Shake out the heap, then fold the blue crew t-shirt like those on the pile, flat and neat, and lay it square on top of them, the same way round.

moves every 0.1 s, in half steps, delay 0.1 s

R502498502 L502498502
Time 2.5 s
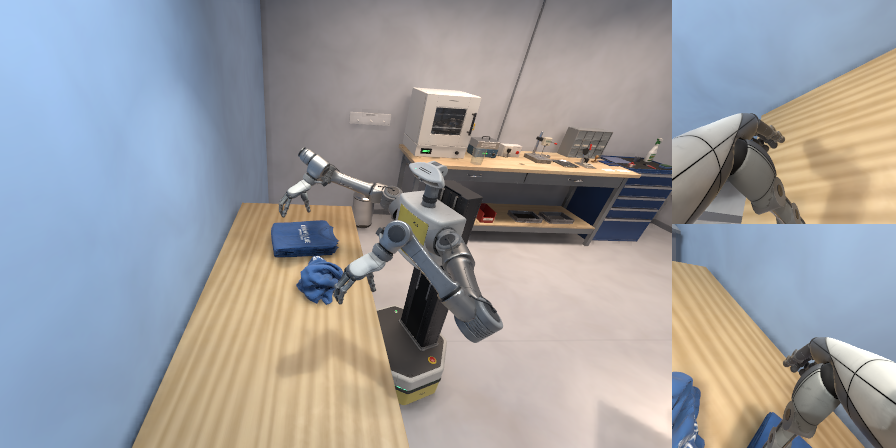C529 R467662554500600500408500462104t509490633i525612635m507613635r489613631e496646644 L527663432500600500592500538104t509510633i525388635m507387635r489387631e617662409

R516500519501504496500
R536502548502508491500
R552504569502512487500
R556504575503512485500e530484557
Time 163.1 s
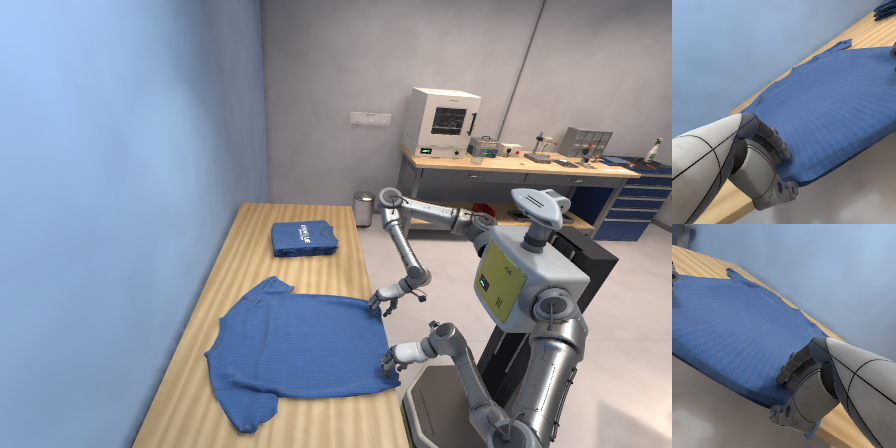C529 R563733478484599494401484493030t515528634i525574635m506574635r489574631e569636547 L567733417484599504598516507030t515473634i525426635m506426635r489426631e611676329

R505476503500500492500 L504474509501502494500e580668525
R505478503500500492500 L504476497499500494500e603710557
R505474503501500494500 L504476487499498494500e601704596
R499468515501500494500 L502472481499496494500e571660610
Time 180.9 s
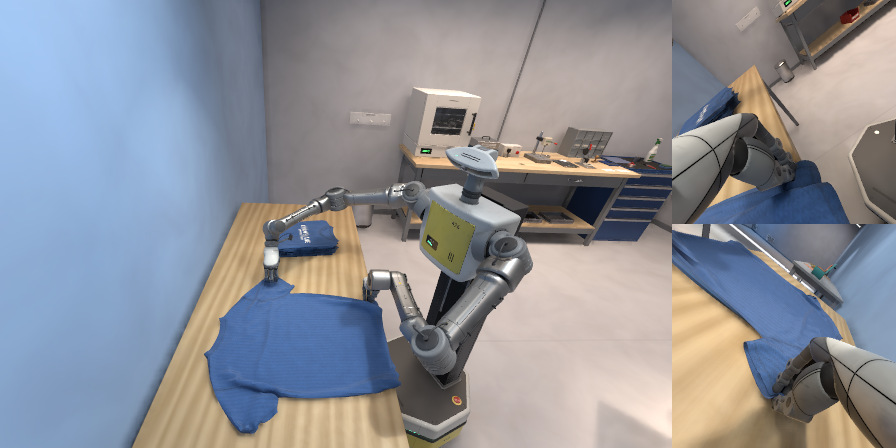C529 R445735525500600500507500400002t517540634i525558636m506560635r489558631e513658590 L556735500500600500507500400000t518454635i525446636m507449635r489448631e583676392

Rt501505500m500495500r500495500 Lt504468484
Rt501507500i499495499m500494500 Lt504469484
Rt501505499i499498500m500499500 Lt504469484
Rt502519493i497491496m500494497 Lt504469484i493520490
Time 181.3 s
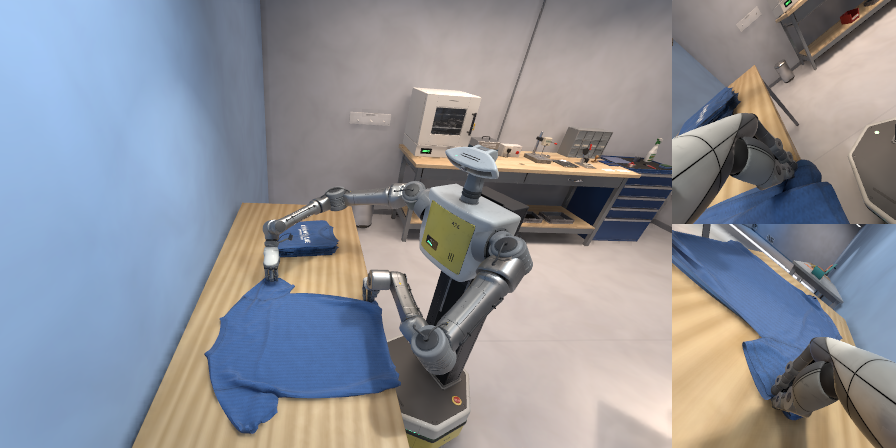C529 R445735525500600500507500400000t517541636i526554636m507556637r489552631e513658590 L556735500500600500507500400000t518451634i527446636m508451634r489448631e583676392

Rt504531487i495484493m499490495 Lt504469484
Rt505538482i494480491m499487494 Lt504469484
R504498499t505536483 L502498498t504469485
R505484493t504534483i494486493 L502488500t504469485
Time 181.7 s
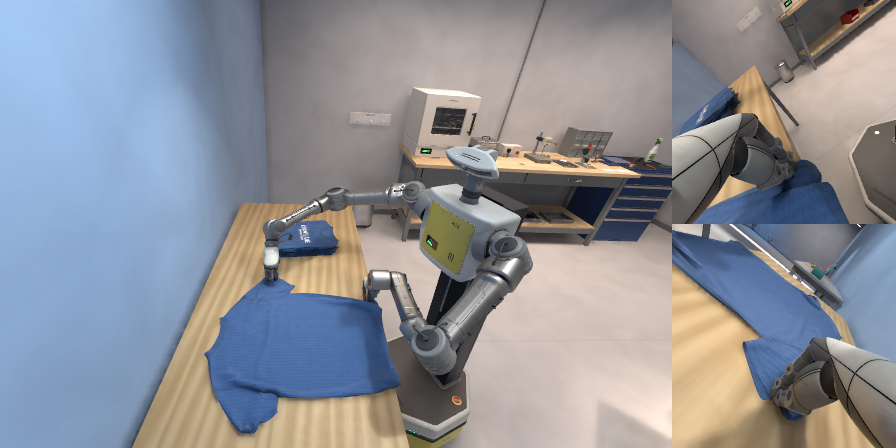C529 R445735525500600500507500400000t518546635i526549634m506557636r489552631e513658590 L556735500500600500507500400000t518451634i527446636m507451633r489448631e583676392

R506472487t504534483i494485492 L502480502t504470484
R505462483t504535483i494483492 L503474504t504470484
R505460483t504535483 L503472504t504470484
R505460483t504534483 L503472504t504470484
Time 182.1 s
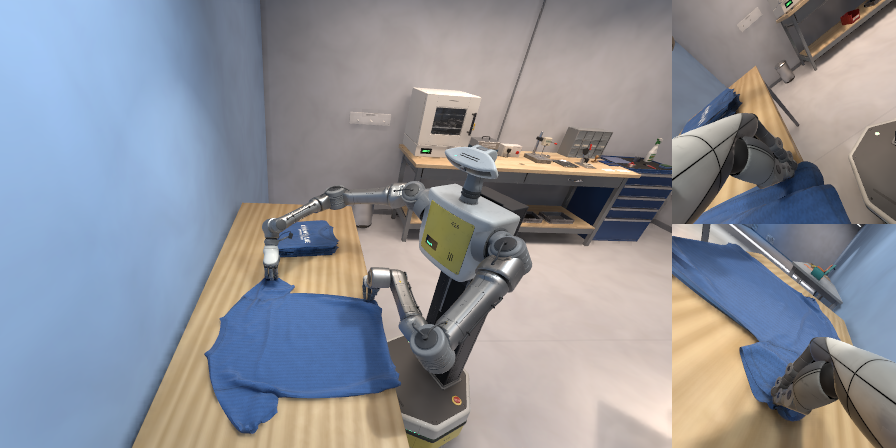C529 R445729523500600500507500400000t518546635i526551635m507557637r489552631e513655591 L556731500500600500507500400000t518451634i527445636m507451634r489448631e581674392

R503464483t504534483e493480493 L503472504t504470484
R503464483t504534483 L503472504t499503501i498500500m499494502r500496500
R504468487t504534483 L503476504
R505480493t504534483
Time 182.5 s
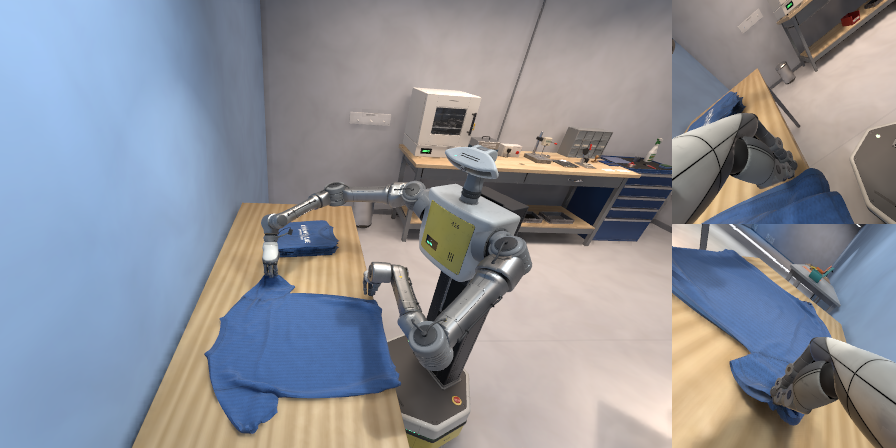C529 R446722520500600500507500400000t518546635i526551635m507557637r489552631e512651591 L556725501500600500507500400000t518452634i526443637m507450634r489446631e579671392

Rt504534483 Lt500502500
Rt504534483 Lm500496502
Rt504534483
Rt504534483 Lt500501500
Rt504534483
Rt504534483 Li500503499
Rt504534483 Lt500500499m500496501
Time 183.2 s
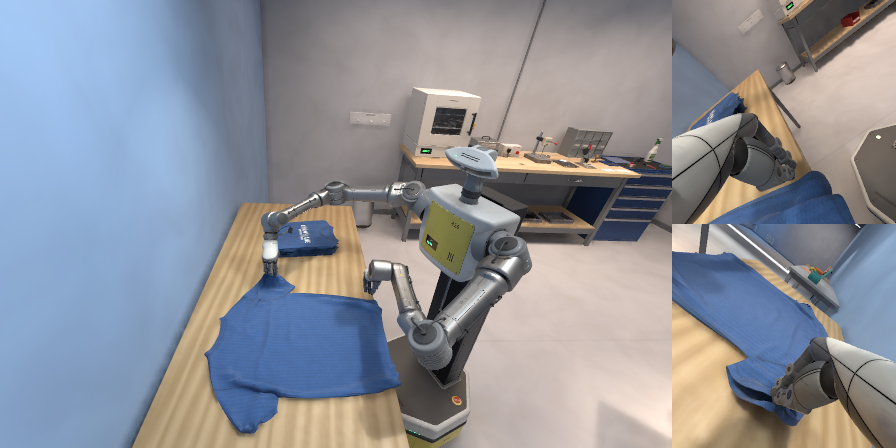C529 R446721519500600500507500400000t518546635i526551635m507557637r489552631e512650591 L556725501500600500507500400000t518453634i525443637m506448634r489445631e579671392

Rt504534483 Lt500499499
Rt504534483 Lt501497499i499502499m500499500
Rt504534483 Lt501496499i499503499m500501500
Rt504534483
Rt504534483 L502502498t500498499i499501499m500499500r500499500
Rt504534483 L500508492t499505500i500495500m500493501r500493500
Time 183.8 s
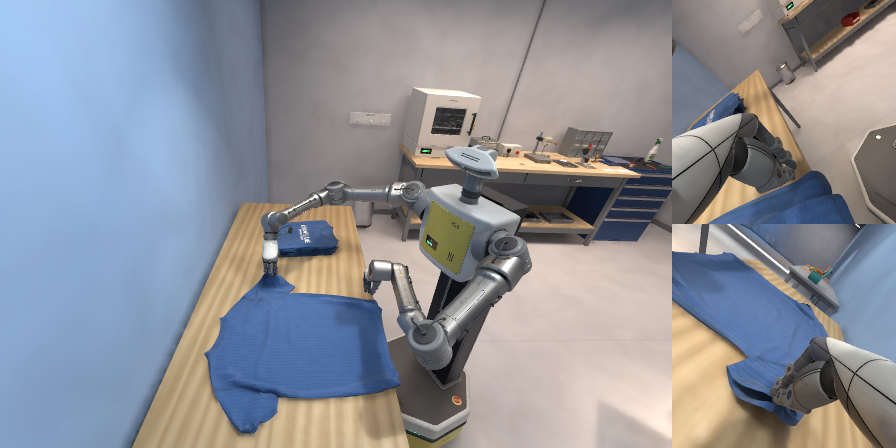C529 R446721519500600500507500400000t518546635i526551635m507557637r489552631e512650591 L556725501500600500507500400000t518454634i526444636m506445635r489445631e579671392

Rt504534483 L500514488t498513500i500492499m500487500r500489500
Rt504534483 L497514486t498515500i501486501m500488500r500492499
Rt504534483 L498514488i500489500m500491500r500491500
R502496500t504534483 L500514488
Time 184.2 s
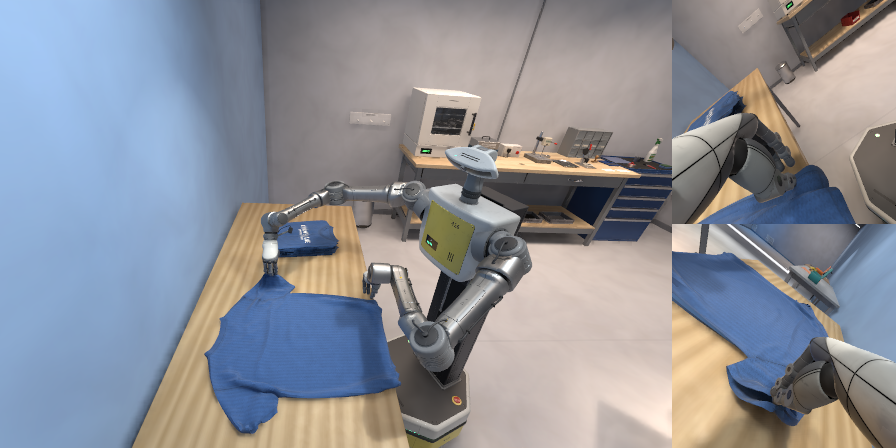C529 R446721519500600500507500400000t518546635i526551635m507557637r489552631e512650591 L555728499500600500507500400019t516467634i526433636m506432635r489434631e581671390

Rt504534483 L500516490
Rt504534483 L501516494i499500500
Rt504534483 L502516498
Rt504534483 L502516500
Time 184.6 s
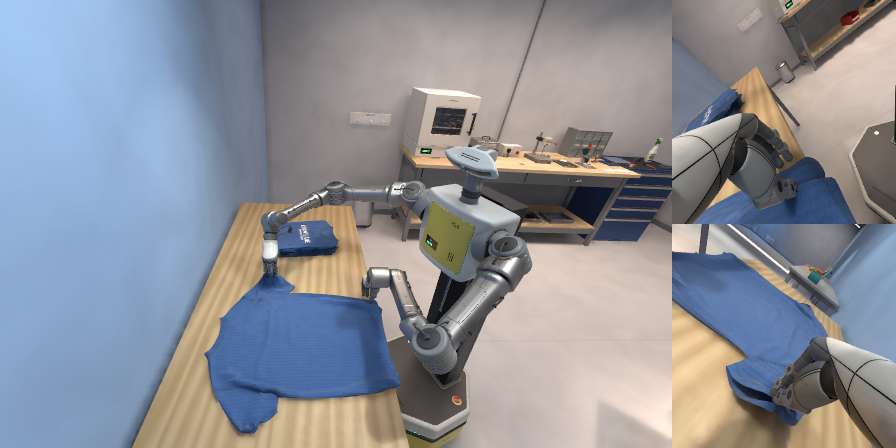C529 R446721519500600500507500400000t518546635i526551635m507557637r489552631e512650591 L554731497500600500507500400024t515470634i525429636m506429636r489429631e582673390

Rt504534483 L502518500
Rt504534483 L504518499
Rt504534483 L504514499
Rt504534483 Lt500499501
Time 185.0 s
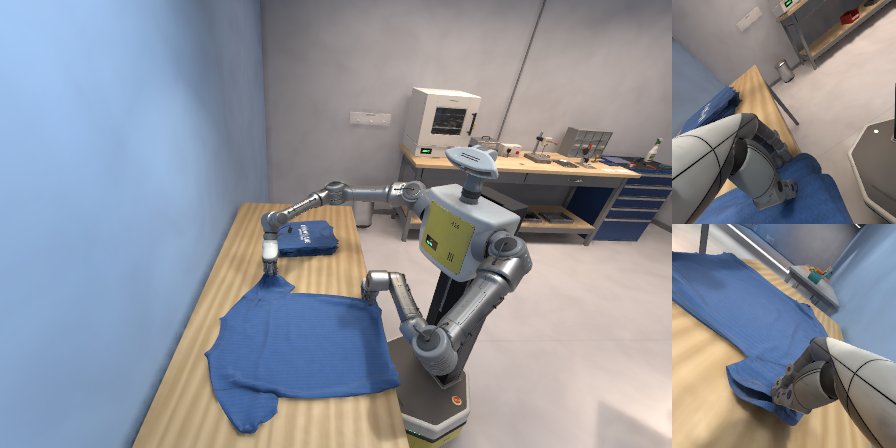C529 R446721519500600500507500400000t518546635i526551635m507557637r489552631e511650591 L554735497500600500507500400024t515470634i525430636m506429635r489429631e583675390

Rt504534483
Rt504534483
Rt504534483
Rt504534483 Lt500497500i500503500m500502500r500502500
Rt504534483 Lt501494500i500506500m500505500r500505500
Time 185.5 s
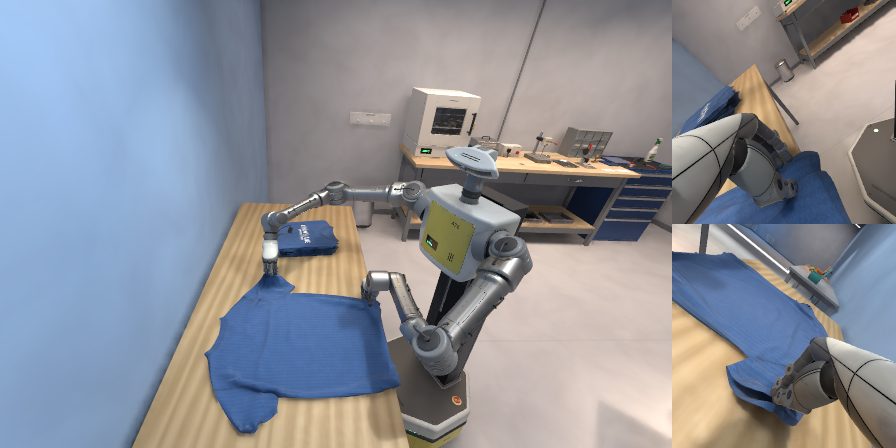C529 R446721519500600500507500400000t518546635i526551635m507557637r489552631e511650591 L554735497500600500507500400024t515469635i525430636m506429635r489429631e583675390

Rt504534483 Lm500505500
Rt504534483 Lt500499500i500506500m500505500r500505500
Rt504534483 Li500506500m500505500r500505500
Rt504534483 Li500507500m500506500r500505500
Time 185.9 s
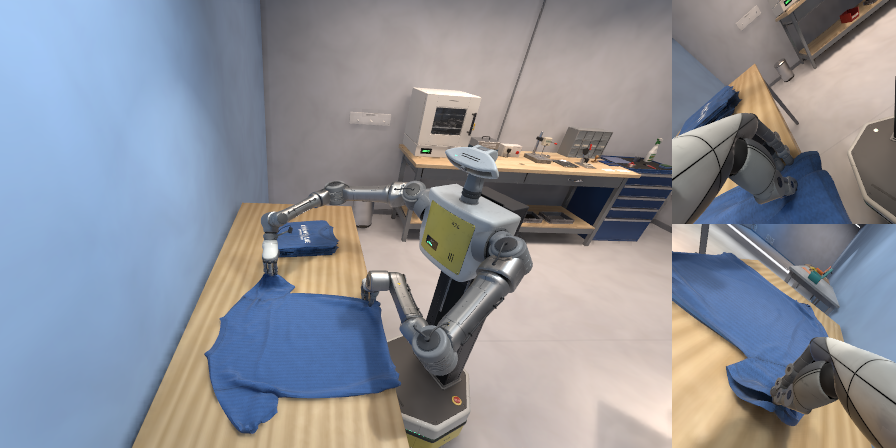C529 R446721519500600500507500400000t518546635i526551635m507557637r489552631e511651591 L554735497500600499507499400016t515468635i525437636m506435636r489435631e583675390

Rt504534483 Li500507499m500506499r500505500
Rt504534483 Li500507499m500506499r500505500
Rt504534483 Li500506499m500505500r500505500
Rt504534483 Li500505499m500504500r500505500
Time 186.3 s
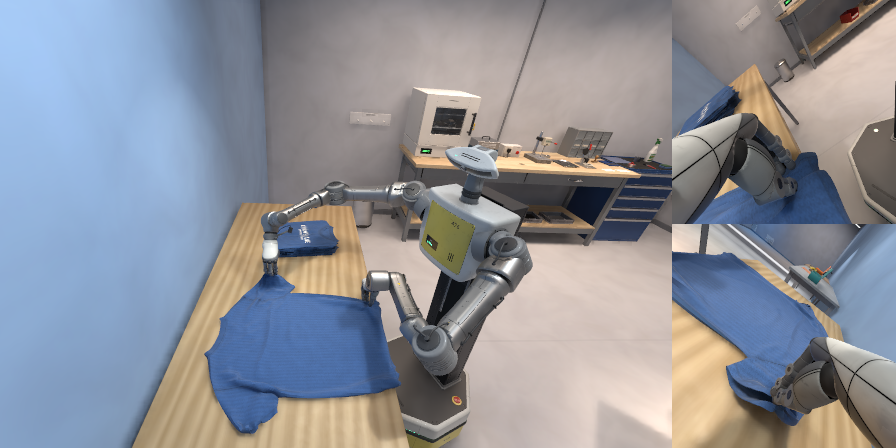C529 R446721519500600500507500400000t518546635i526551635m507557637r489552631e511650591 L554735497500600499507499400008t515468635i525445636m506443635r489442632e583675390

Rt504534483 Lm500505500r500505500
Rt504534483 Lt501490498i499503499m500502499r500505500
Rt504534483 Lt502478493i497509496m500504497
Rt504534483 Lt504467487i496515493m500507495
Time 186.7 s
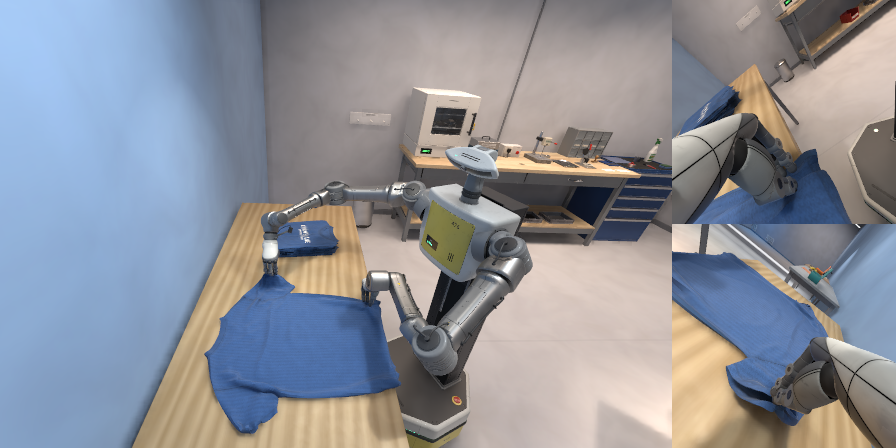C529 R446721519500600500507500400000t518546635i526551635m507557637r489552631e511650591 L554735497500600499507499400003t516467635i525448635m506447635r489447632e583675390

Rt504534483 Lt503470487i496515493m500507496
Rt504534483 Lt502475489i497515493
Rt504534483 Lt502476489i496517492
Rt504534483 Lt502475488m499504498
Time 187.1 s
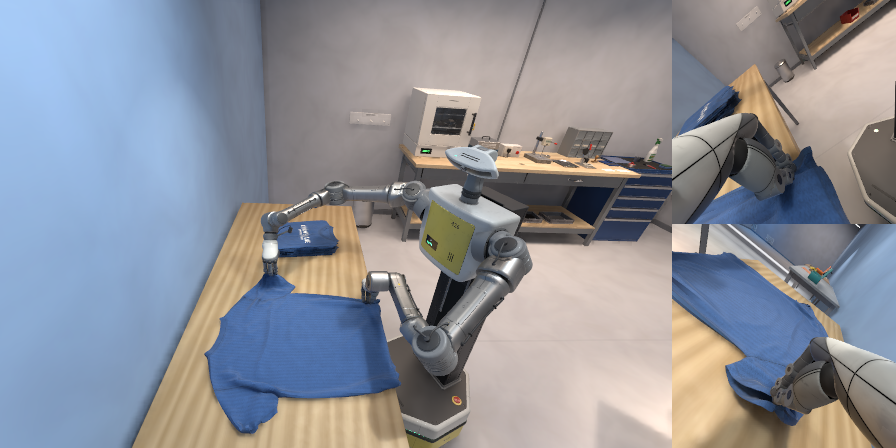C529 R446721519500600500507500400000t518546635i526551635m507557637r489552631e511650591 L554735497500600500507500400000t518456632i525449635m507452632r489449632e583675390

Rt504534483 Lt503475488i495518491m499505499
Rt504534483 Lt503475488
Rt504534483 L504490499t503475488
Rt504534483 L504476499t503474488m500504498
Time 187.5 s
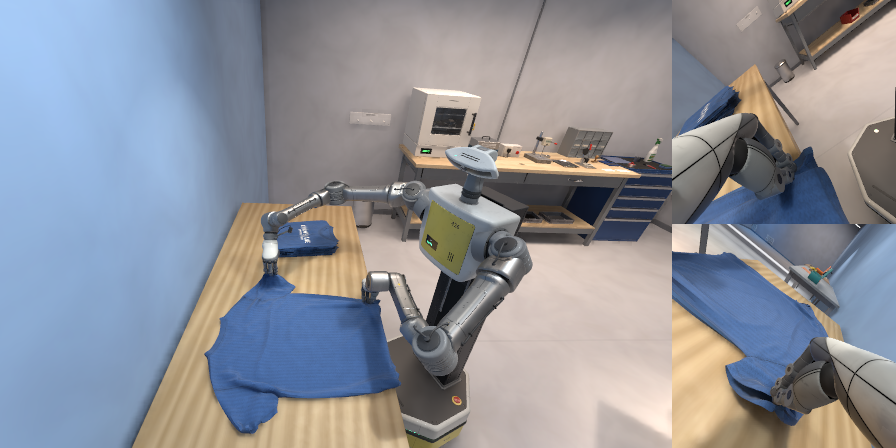C529 R446721519500600500507500400000t518546635i526551635m507557637r489552631e511650591 L555735497500600500507500400000t518455632i525448635m506454632r489449632e583675390

Rt504534483 L502466502t503475488
Rt504534483 L504464501t502475488m500504498
Rt504534483 L504464501t502475488
Rt504534483 L504464501t502475488
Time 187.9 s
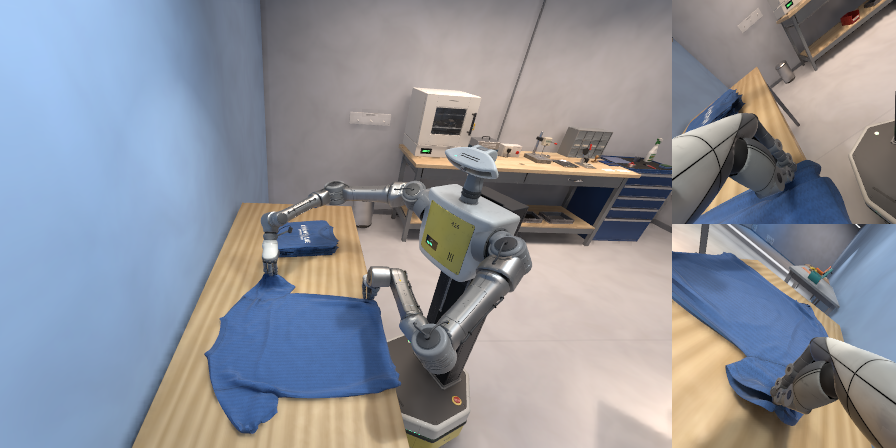C529 R446721519500600500507500400000t518546635i526551635m507557637r489552631e512650591 L555728498500600500507500400000t518454632i525448635m507454632r489449632e581671389

Rt504534483 L504476501t503475488
Rt504534483 L502490500t503475488i495515492m499500498r500496500
Rt504534483 Lt503475488
Rt504534483 Lt502479491i495513493m499499499
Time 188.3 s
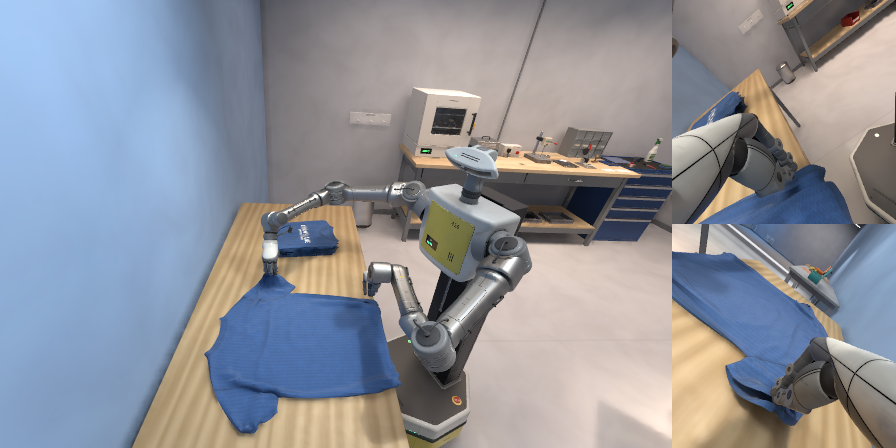C529 R446721519500600500507500400000t518546635i526551635m507557637r489552631e512650591 L555725498500600500507500400000t518452632i527447635m506453632r489447631e580669389

Rt504534483 Lt503488494i495509495m499499500
R503494495t504534483 Lt502493496i496507497m500497501r500499500
R505478483t504534483 L499496504t500503499i499500499m500490503r500492501
R506464470t504534483 L494494509t497520502i501484502m501477504r500481501
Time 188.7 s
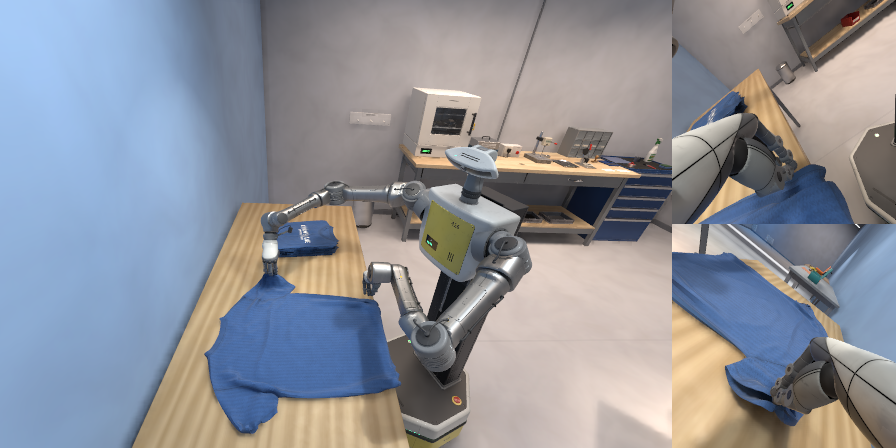C529 R446719518500600500507500400000t518546635i526551635m507557637r489552631e511650591 L554724498500600500507500400000t518452631i526444636m506449632r489443632e580669390

R506456466t504534483 L490492512t495529503i501476501m500472504r500479500
R505456464t504534483 L490492512i500481501m500483501r500487499
R505454464t504534483 L492492512i498488499m500489500r500491499
R505456464t504534483 L492492512t499503500
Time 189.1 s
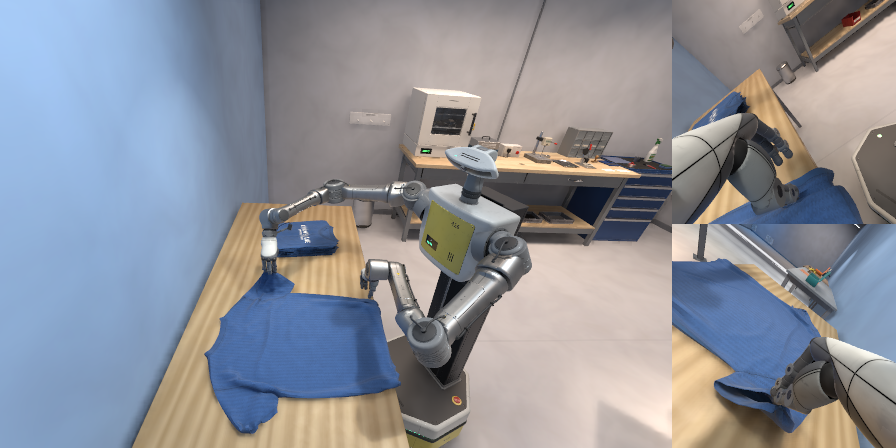C529 R446712512500600500507500400000t518546635i526551635m507557637r489552631e510647589 L552723501500600500507500400040t514479634i527422637m506423636r489423632e578668392

R505454464t504534483 L492492510
R505458464t504534483 L490494510
R506464460499500504500t504534483 L492494510496500499500
R508474456499500506500t504534483e492492479 L492496512490500500500t500499500i499501499m500501499
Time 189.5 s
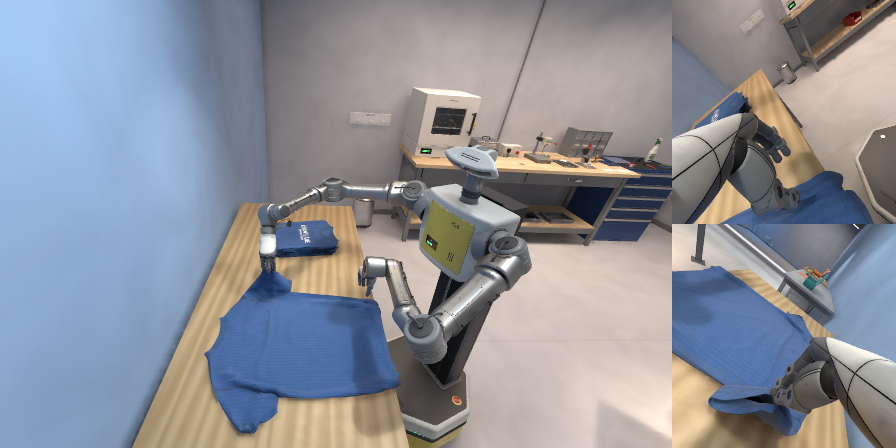C529 R447703503499600500507500400000t518546635i526551635m507557637r489552631e508644585 L550722503501600499507499400046t514480634i525418636m506419636r489419631e575667395

R507478454500500508500t504534483e489490476 L492496510488500500500
R507480454500500508500t504534483 L492496510488500500500
R509478453498500509500t504534483 L494496509490500500500
R509478453498500509500t504534483 L494496511490500500500
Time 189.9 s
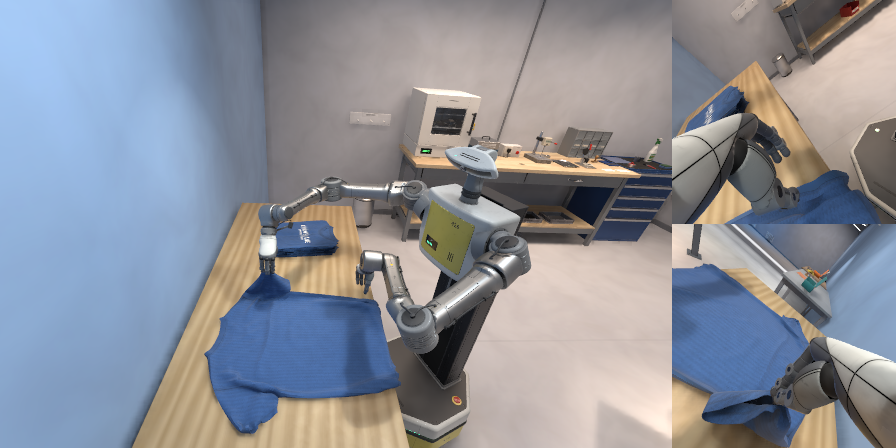C529 R447699494494600499507500400000t518546635i526551635m507557637r489552631e506642582 L547722505501600490507490401044t514480634i524419635m506420635r489419631e570663400

R508478456500500508500t504534483 L492496512488500500500
R507478454500500508500t504534483 L492496512488500500500
R507478454500500508500t504534483 L492496510488500500500
R508480458500500508500t504534483 L493496507490500500500
